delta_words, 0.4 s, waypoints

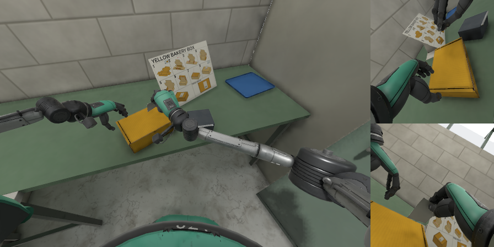R -127 364 432, -49 57 66, -34 -82 46, 0, tips 13 45 123, 21 52 126, 2 55 125, -11 46 119, -27 47 109. L -287 429 384, 8 98 16, -46 17 -87, 60, tips 15 -9 124, 21 -84 125, 4 -85 125, -12 -85 122, -27 -84 111. Base. Head 4 46. Camera 568, 0 76 65, 100 0 0

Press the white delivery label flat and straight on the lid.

R left 26 away 8 cw 1t511534480i497470483m503483491r500500500l501500500 L left 1 down 1 tipaway 0 open 1t500500500i500500500m500500500r500500500l499497498 B500500500 E499500
